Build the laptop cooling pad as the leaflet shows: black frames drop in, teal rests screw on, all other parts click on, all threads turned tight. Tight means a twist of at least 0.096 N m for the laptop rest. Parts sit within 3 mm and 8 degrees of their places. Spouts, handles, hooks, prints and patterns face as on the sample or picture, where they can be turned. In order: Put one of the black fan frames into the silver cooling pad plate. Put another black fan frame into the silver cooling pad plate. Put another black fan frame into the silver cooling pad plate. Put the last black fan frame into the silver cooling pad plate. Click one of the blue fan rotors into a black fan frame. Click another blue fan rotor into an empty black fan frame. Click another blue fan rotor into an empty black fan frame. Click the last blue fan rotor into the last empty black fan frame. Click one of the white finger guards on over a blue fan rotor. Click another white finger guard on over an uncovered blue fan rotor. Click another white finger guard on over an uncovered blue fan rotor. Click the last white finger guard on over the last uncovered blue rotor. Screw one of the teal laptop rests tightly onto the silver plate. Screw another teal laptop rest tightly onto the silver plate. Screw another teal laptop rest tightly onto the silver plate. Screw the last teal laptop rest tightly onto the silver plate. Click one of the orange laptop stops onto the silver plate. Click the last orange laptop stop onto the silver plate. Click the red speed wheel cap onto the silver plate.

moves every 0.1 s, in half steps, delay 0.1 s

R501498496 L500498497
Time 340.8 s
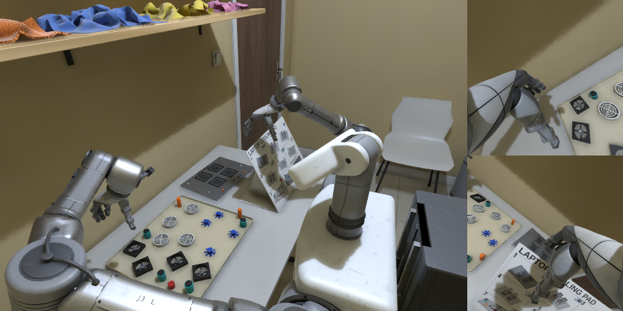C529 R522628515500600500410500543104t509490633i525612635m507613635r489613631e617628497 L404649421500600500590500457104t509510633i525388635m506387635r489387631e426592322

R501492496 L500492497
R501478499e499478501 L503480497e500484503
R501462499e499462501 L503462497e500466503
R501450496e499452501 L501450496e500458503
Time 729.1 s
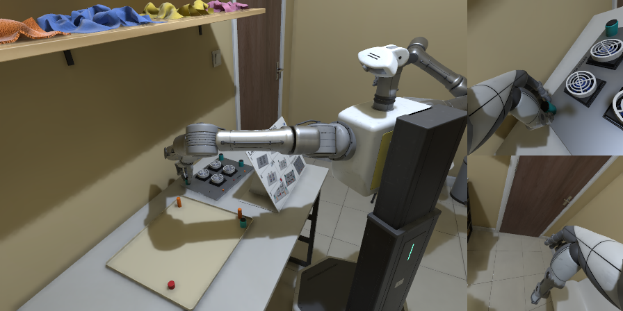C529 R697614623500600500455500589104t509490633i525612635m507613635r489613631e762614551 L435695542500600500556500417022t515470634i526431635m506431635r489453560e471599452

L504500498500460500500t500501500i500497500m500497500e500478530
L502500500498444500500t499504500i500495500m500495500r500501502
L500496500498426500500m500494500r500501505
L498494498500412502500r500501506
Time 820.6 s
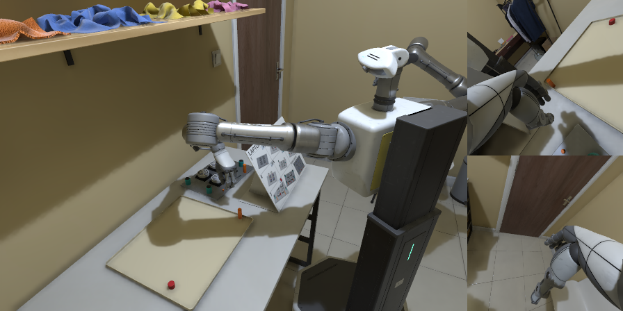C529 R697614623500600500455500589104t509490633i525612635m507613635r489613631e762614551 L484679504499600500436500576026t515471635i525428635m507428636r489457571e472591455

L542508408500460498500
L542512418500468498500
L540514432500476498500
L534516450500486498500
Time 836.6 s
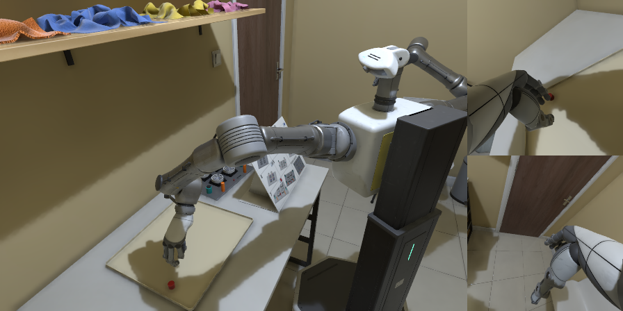C529 R697614623500600500455500589104t509490633i525612635m507613635r489613631e762614551 L444685413501600500536500593031t515473634i526426635m507426636r489457571e502575399

L484526446500512502500
L490526466
L496522482
L500518494
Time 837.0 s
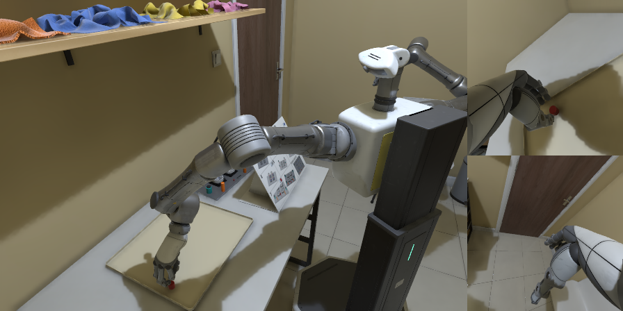C529 R697614623500600500455500589104t509490633i525612635m507613635r489613631e762614551 L441691401500600500544500590031t515473634i526425635m507426636r489457571e502575399

L500510498
L500504498
L502502500
hold
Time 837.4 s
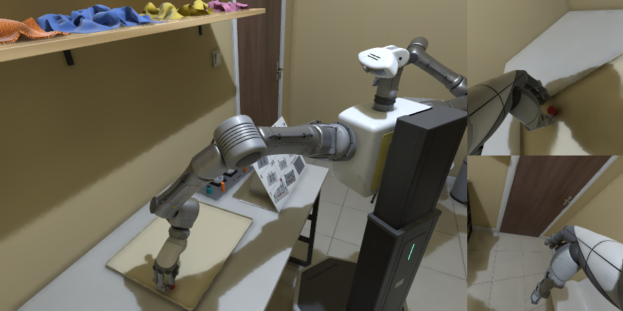C529 R697614623500600500455500589104t509490633i525612635m507613635r489613631e762614551 L440694400500600500544500590031t515473634i526425635m507426636r489457571e500576401

hold
hold
L502506500
L502516500
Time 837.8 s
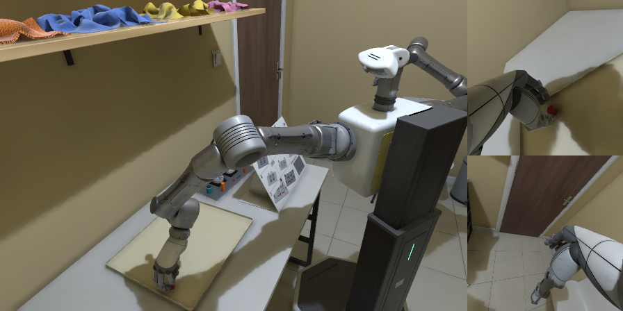C529 R697614623500600500455500589104t509490633i525612635m507613635r489613631e762614551 L440694401500600500544500590031t515473634i526425635m507426636r489457571e500576401

L500518500
L500516498
L502512498
L502508500e488500514
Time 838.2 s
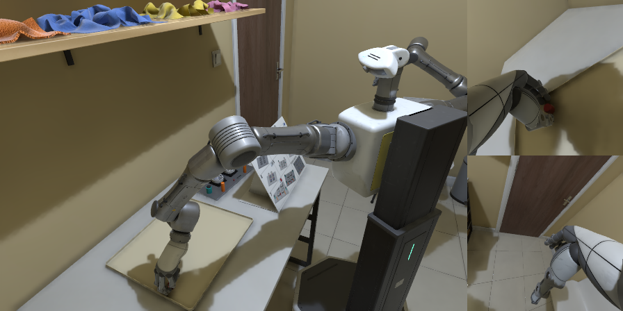C529 R697614623500600500455500589104t509490633i525612635m507613635r489613631e762614551 L440698401500600500544500590031t515473634i526425635m507426636r489457571e497577403

hold
L502502498
hold
hold
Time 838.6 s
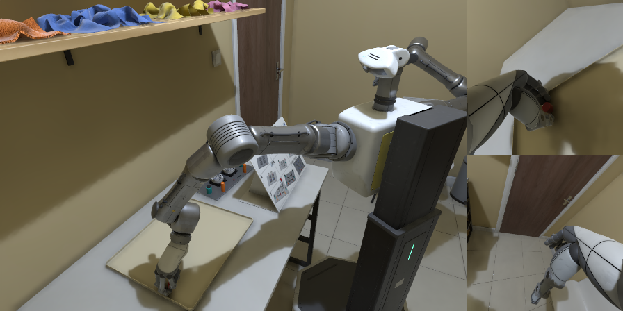C529 R697614623500600500455500589104t509490633i525612635m507613635r489613631e762614551 L441699401500600500544500590031t515473634i526425635m507426636r489457571e496577405

hold
Lt500498500i500504500m500504500
Lt501494500i500507500m500505500
Lt501491501i500510500m500506500
Lt501494501i500505500m500506500
Li500505500m500506500
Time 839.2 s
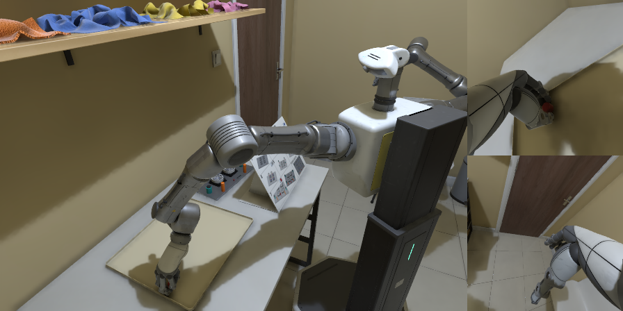C529 R697614623500600500455500589104t509490633i525612635m507613635r489613631e762614551 L441699401500600500544500590020t516468634i526432636m507431636r489457571e496577405

Lt500498499i499502499m500501499
Lt501493497i499504498m500502498r500500498
Lt501491497i499503499r500500497
Lt501491497r500500497
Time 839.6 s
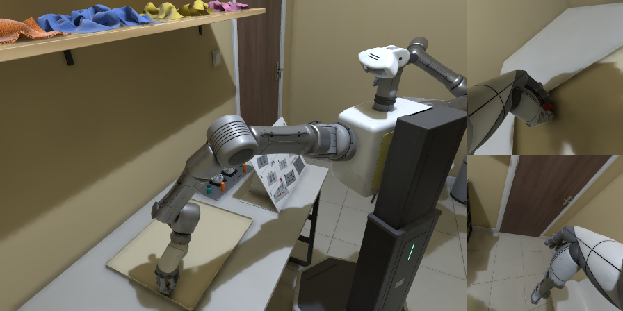C529 R697614623500600500455500589104t509490633i525612635m507613635r489613631e762614551 L441699401500600500544500590016t516466635i526435635m507433635r489457571e496577405

Lt500492498i499504499m500503499r500500497
L502494500t500492498i499505499m500504499r500500497
L502482502t500493498i499506498r500500497
L502466504t500492498r500500497
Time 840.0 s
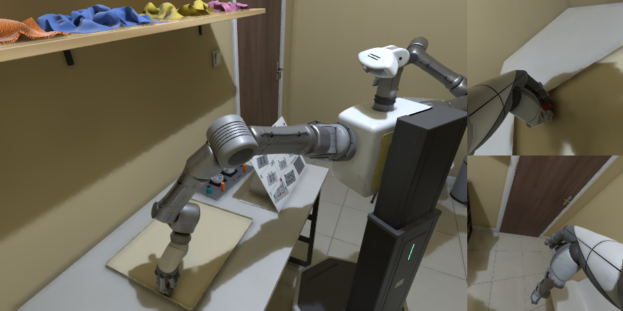C529 R697614623500600500455500589104t509490633i525612635m507613635r489613631e762614551 L441699401500600500544500590015t516465634i526434636m507433635r489456567e496577405

L506452518t500492498r500499497
L510446538t500491498r500499497
L514450564t500490497m500504498r500499497
L518458586500502500500t500489497r500499498
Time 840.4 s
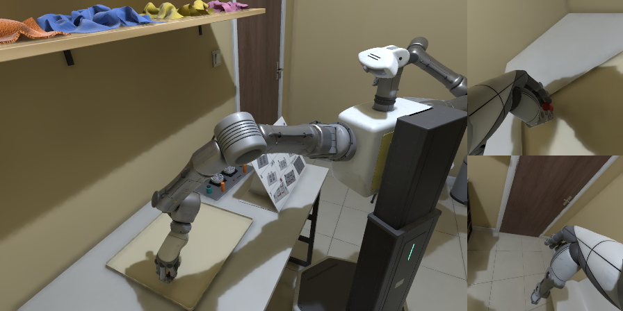C529 R697614623500600500455500589104t509490633i525612635m507613635r489613631e762614551 L441690405500600500544500590015t516465634i526435635m507434635r489456563e501574401

L520470600t500489497e490506508
L522482602t500489497r500499499e478514516
L524492604t500489497r500499499e468516526
L526496602500502498500t500489497
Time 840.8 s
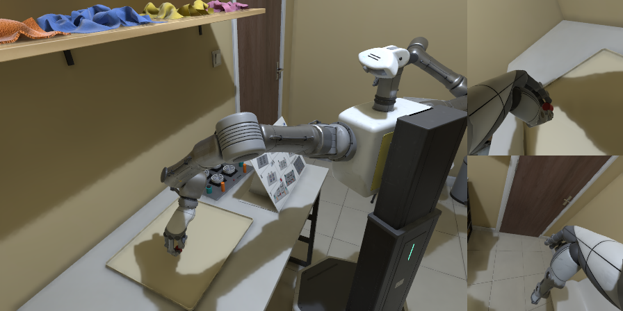C529 R697614623500600500455500589104t509490633i525612635m507613635r489613631e762614551 L446683426499600500545501589014t516465634i526435635m507434635r489455561e500574402

L528498602t500489497
L530500602502502500500t500490497
L530500600t500490497
L532498600t500490497
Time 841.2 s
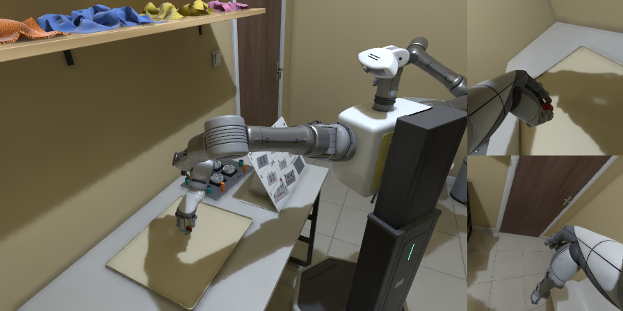C529 R697614623500600500455500589104t509490633i525612635m507613635r489613631e762614551 L452682448500600500546500589014t516465634i526435635m507433635r489454560e491578411

L534498600500502498500t500490497
L534500598t500490497
L534500598500502500500t500490497
L536500598t500490497
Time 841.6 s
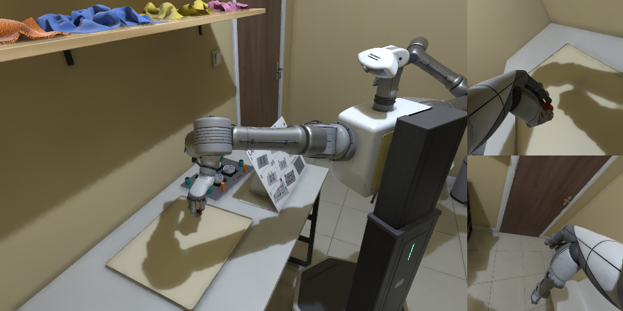C529 R697614623500600500455500589104t509490633i525612635m507613635r489613631e762614551 L459682470500600500547500588014t516465634i526435635m507433635r489454560e482583425

L538500598t500490497e466522586
L538500596502502498500t500490497e472520588
L538498596t500490497e478520592
L540498596500502500500t500490497
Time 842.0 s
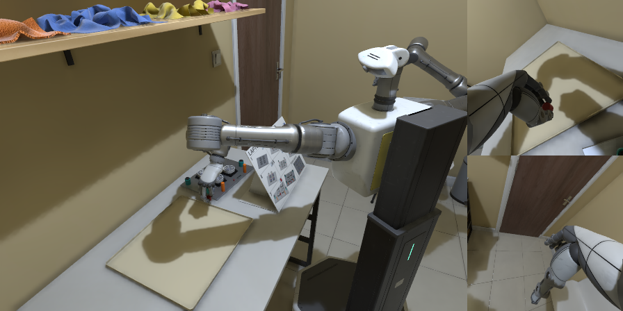C529 R697614623500600500455500589104t509490633i525612635m507613635r489613631e762614551 L467682492500600500548500588014t516465634i526435635m507433635r489454560e474588443

L542498596t500490497
L544500594t500490497
L546500592502502500500t500490497
L546500592t500490497
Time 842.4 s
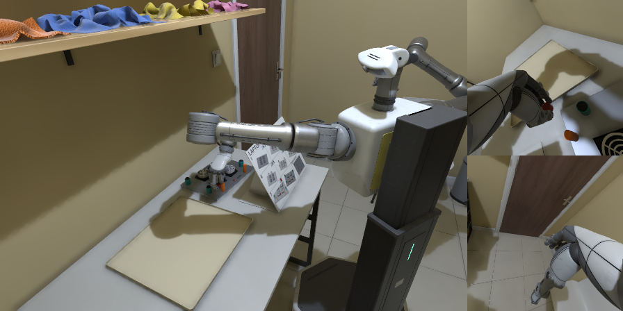C529 R697614623500600500455500589104t509490633i525612635m507613635r489613631e762614551 L476682514500600499548501588014t516465634i526435635m507433635r489454560e471594464

L546502592t499490497
L546508590500502500500t499490497
L540518578t499490497e520524590
L532528560t499490497e520524574
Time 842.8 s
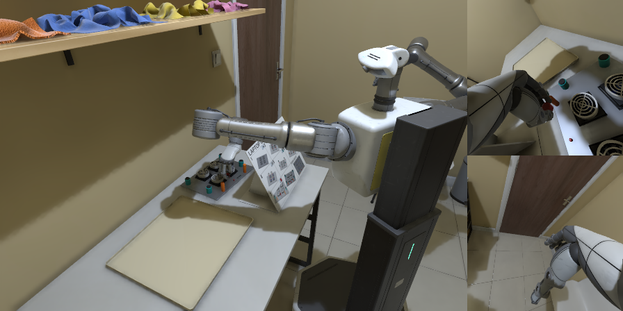C529 R697614623500600500455500589104t509490633i525612635m507613635r489613631e762614551 L486683534500600499549501587014t516465634i526435635m507433635r489454560e473599486

L522534538t499490497
L512538520t499490497
L504530506t499490497m500504499
L500520498t499490497
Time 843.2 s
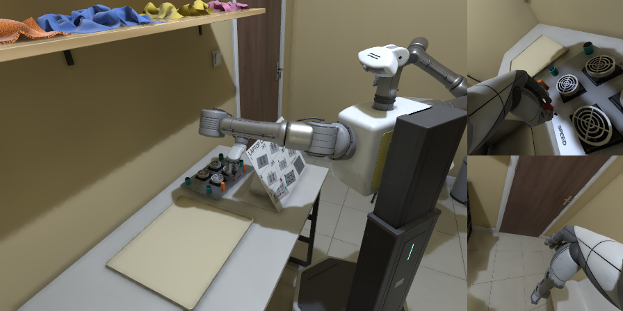C529 R697614623500600500455500589104t509490633i525612635m507613635r489613631e762614551 L492691544500600499550501587014t516465634i526435635m507433635r489454560e477604497

L500510498t499490497
L500504498t499490497
Lt499490497
Lt499490497
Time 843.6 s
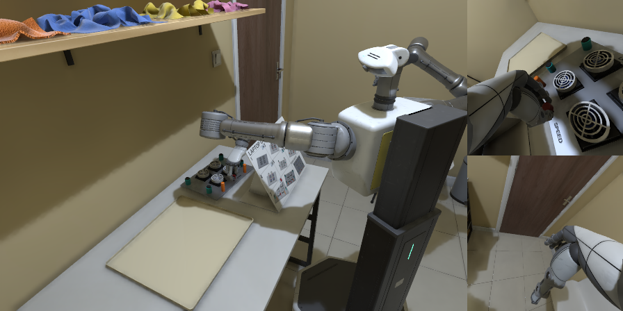C529 R697614623500600500455500589104t509490633i525612635m507613635r489613631e762614551 L492694545500600499550501587014t516465634i526435635m507433635r489454560e477606498

Lt499490497
Lt499490497
L500500498t499490497
L500502500t499490497
L500504504t499490497
L502508504t499490497
L500510500t499490497
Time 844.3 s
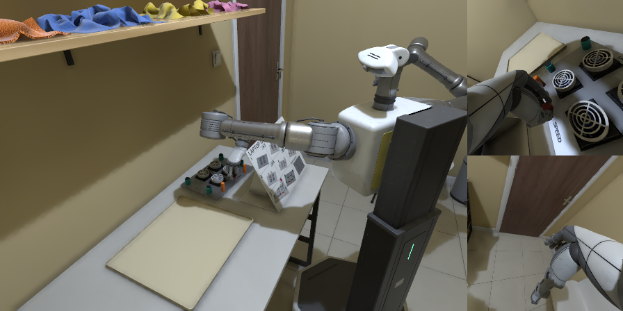C529 R697614623500600500455500589104t509490633i525612635m507613635r489613631e762614551 L492694545500600500550501587014t516465634i526435635m507433635r489454560e477607499

L500508498t499490497
L500506498t499490497
L500506498t499490497
L500508498t499490497
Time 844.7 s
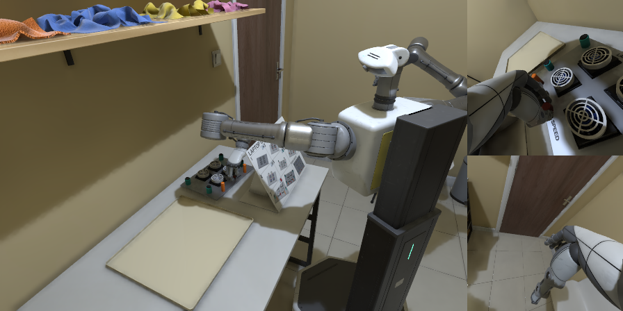C529 R697614623500600500455500589104t509490633i525612635m507613635r489613631e762614551 L492696546500600500550501587014t516465634i526435635m507433635r489454560e478608499

Lt499490497
Lt499490497
Lt498491497i499506498
L500498498t498491497m500505498
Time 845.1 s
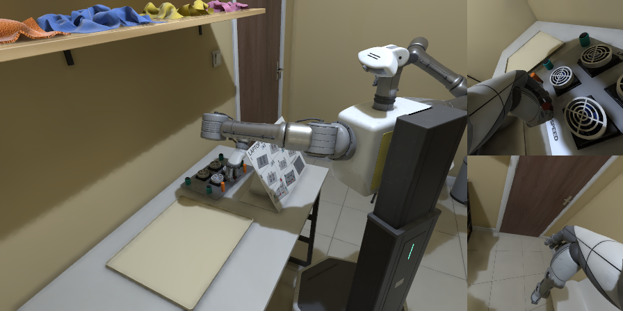C529 R697614623500600500455500589104t509490633i525612635m507613635r489613631e762614551 L492697546500600499550501587014t516464634i526434635m507433635r489454560e478609500

Lt498491497
Lt498491497
Lt499493498i499504499m500504499
Lt500498500i500501500m500501500
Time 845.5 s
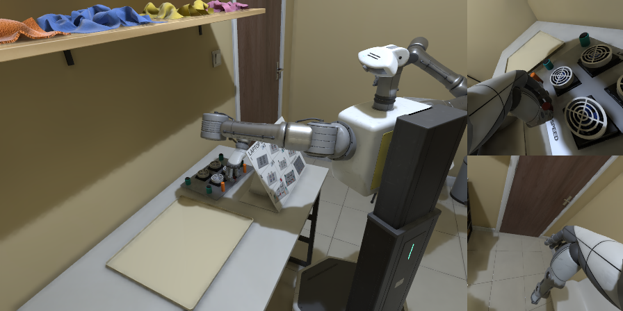C529 R697614623500600500455500589104t509490633i525612635m507613635r489613631e762614551 L492697546500600500550501587014t516464634i526434635m507433635r489454560e478609500

Lt500501500i500499500m500499500
hold
Lt500501500i500499500m500499500
Lt500501500
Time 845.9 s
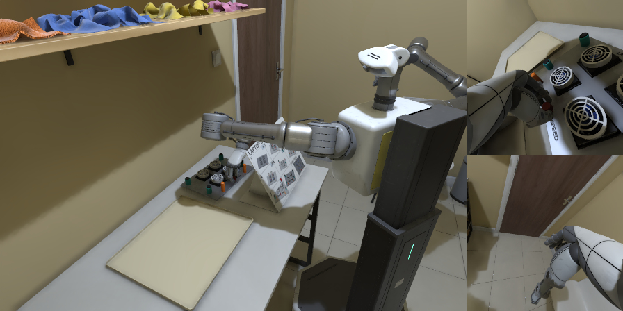C529 R697614623500600500455500589104t509490633i525612635m507613635r489613631e762614551 L492697546500600500550501587017t516466634i526433635m507431636r489454560e478608500

Lt500503500i500497500m500497500
L500490496t499504500i500495500m500495500
L500482496m500496499
L500478496r500501504
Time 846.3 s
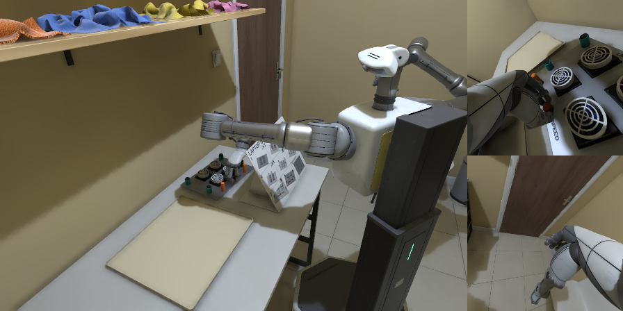C529 R697614623500600500455500589104t509490633i525612635m507613635r489613631e762614551 L492696546500600500550501587024t515469634i527429636m507428636r489454560e478608499

L500482496t500501500i499499500m500500499r500503507
L500488496t500501500m500501500r500502508
Lr500501506
Lr500500504
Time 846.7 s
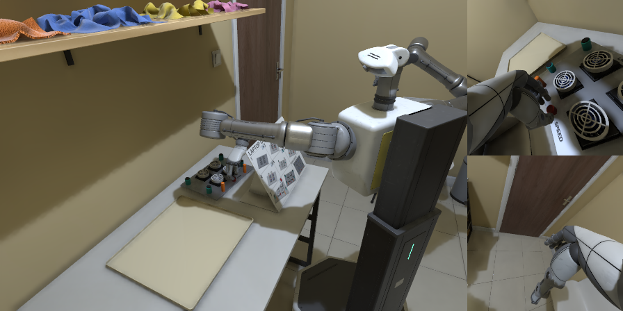C529 R697614623500600500455500589104t509490633i525612635m507613635r489613631e762614551 L492693545500600500550500587027t515470634i526427636m507427635r489456568e477606498

Lt500501500
Lt500499500i500502500m500501500r500500502
Lt501496500i500506500m500505500
Lt501492500i500509500m500508500
Lt501491500i500506499m500510500
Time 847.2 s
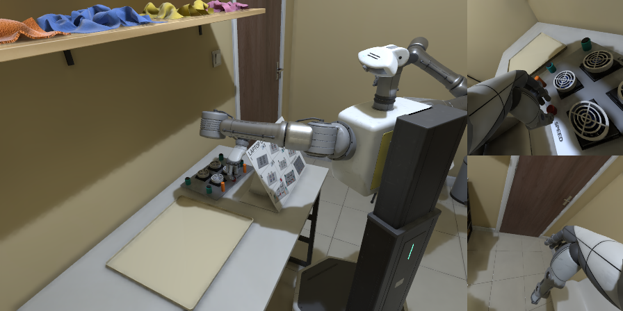C529 R697614623500600500455500589104t509490633i525612635m507613635r489613631e762614551 L492693545500600500550501587024t515470634i526429636m507429635r489456571e477606498

Lt500497500i500506499m500505500
Lt500497500i500504500m500504500
Lt500498499i500501500m500502499
Lt502482494i498507497m499509496r500500498
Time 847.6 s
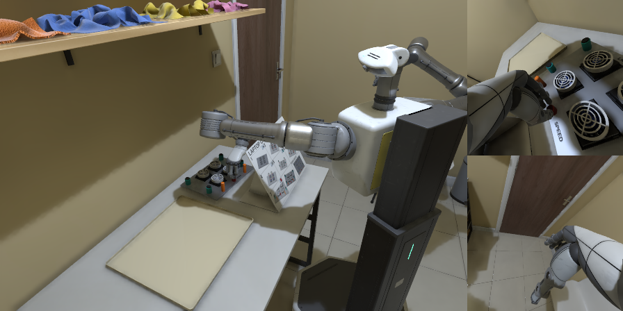C529 R697614623500600500455500589104t509490633i525612635m507613635r489613631e762614551 L492693545500600500550501587009t516463634i526438635m507437635r489456571e477606498

L498500498t500499500i500501500m500501500r500501500
L498504498t500497500i500502500m500501500r500500499
L500508498t499496498i500504499m500502499r500500497
L500512498t499503502i500499501m500498501r500500501
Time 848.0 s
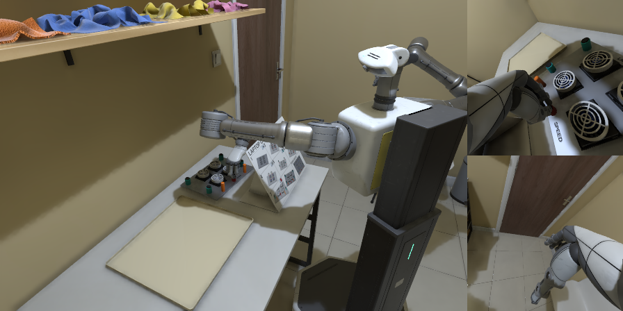C529 R697614623500600500455500589104t509490633i525612635m507613635r489613631e762614551 L492693545500600500550501587000t517457633i525440635m507441634r489457571e477606498

L500514498t499505502m500497502
L500520498t499501501i499500500m500498501r500500502
L498524496t500498499i500502499m500499501r500499498
L498528496t500498499r500500497
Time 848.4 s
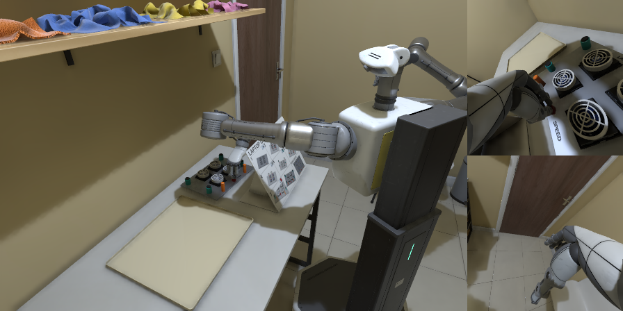C529 R697614623500600500455500589104t509490633i525612635m507613635r489613631e762614551 L492694545499600500550501587000t517456633i525440635m506443633r489457571e477607499

L498532496t500498499r500500497
L498532496t499499500r500500497
L498534496
Lr500499498
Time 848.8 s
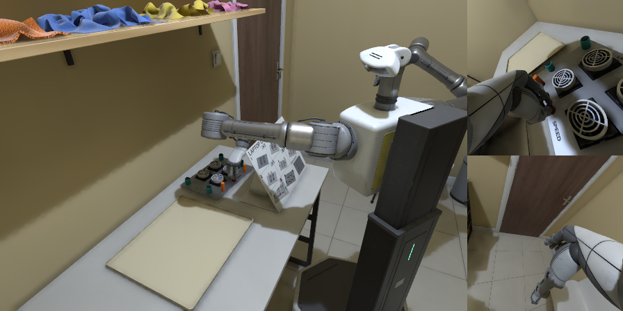C529 R698615623500600500455500589104t509490633i525612635m507613635r489613631e762614551 L492695545499600500550500587000t518456632i526439635m506442632r489456568e477607499

hold
hold
L498512496t499502501i500499500m500496503r500500501
L498490496t497516502i501486501m501483504r500501503
L500472496t495530502i501478502m500474504r500501505
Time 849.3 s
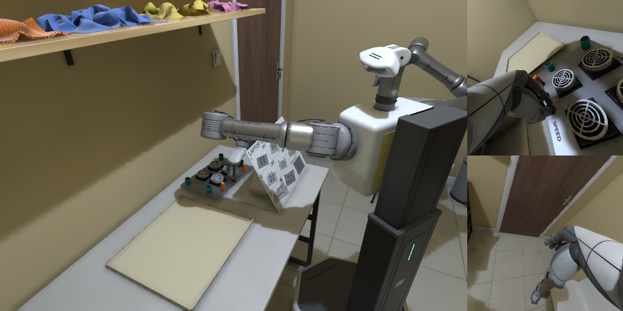C529 R697615623500600500455500589104t509490633i525612635m507613635r489613631e762614551 L492694545500600500550500587000t518456633i526439635m506442633r489456566e477607499

L502454496t495533501i500474501m500472502
L502442494i499479499m500478499r500500503e502450498
L496438492m500487499e502444494
L488432490e500442482
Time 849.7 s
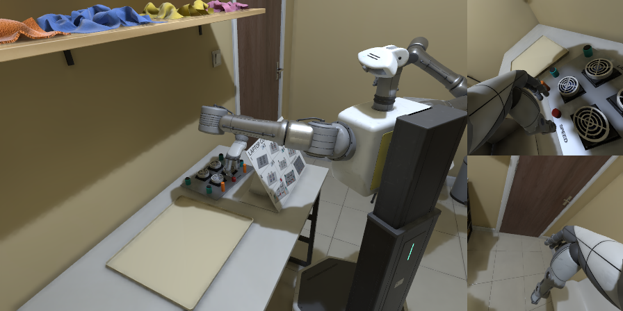C529 R697614623500600500455500589104t509490633i525612635m507613635r489613631e762614551 L492684545499600500550500587063t512490634i526410636m507410636r489457571e477601497

L480432484i500498500e502440480
L476434476e500444470
L472438472e500450466
L474448474e502456470
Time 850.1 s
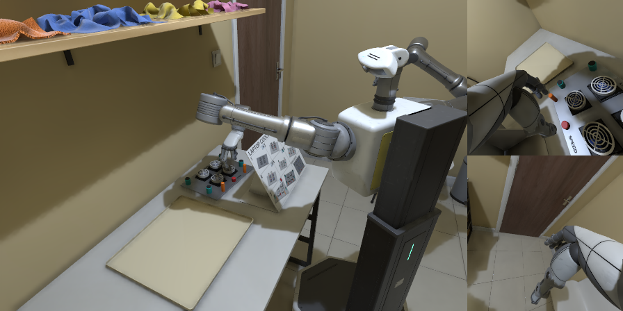C529 R697614623500600500455500589104t509490633i525612635m507613635r489613631e762614551 L487670541500600500550500587069t512492634i526407636m507406635r489456572e477588492

L480462480e502470478
L484474486
L488480490
L492488492
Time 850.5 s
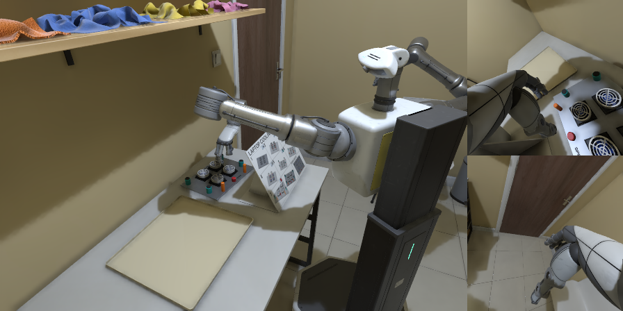C529 R697614623500600500455500589104t509490633i525612635m507613635r489613631e762614551 L483662538500600500550500587069t512492634i526407636m507406635r489456572e477580485

L496492494
hold
hold
hold
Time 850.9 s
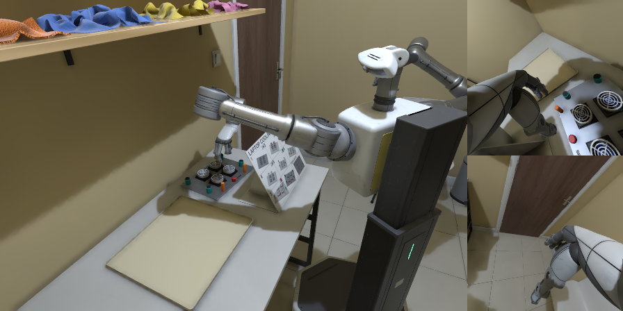C529 R697614623500600500455500589104t509490633i525612635m507613635r489613631e762614551 L483661537500600500550500587069t512492634i526407636m507406635r489456572e477580484

hold
hold
hold
hold
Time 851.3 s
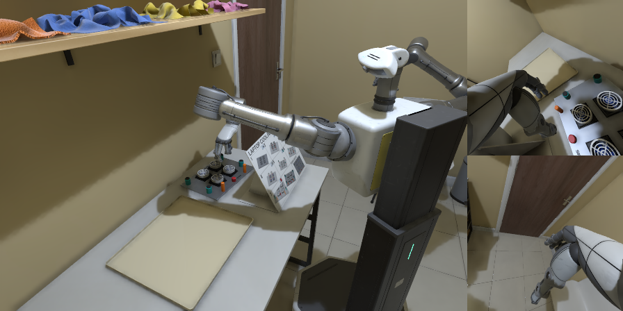C529 R697614623500600500455500589104t509490633i525612635m507613635r489613631e762614551 L483661537500600500550501587069t512492634i526407636m507406635r489456572e477580484

hold
hold
hold
hold
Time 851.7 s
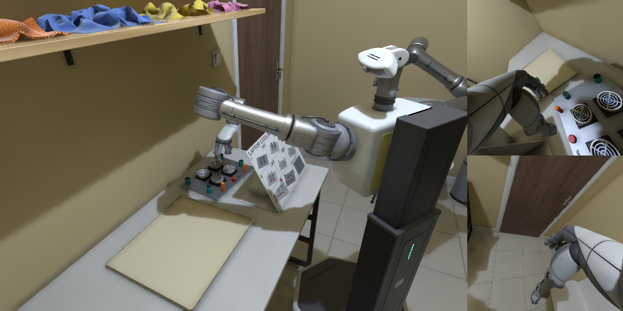C529 R697614623500600500455500589104t509490633i525612635m507613635r489613631e762614551 L483661537500600500550501587069t512492634i526407636m507406635r489456572e477580484

done
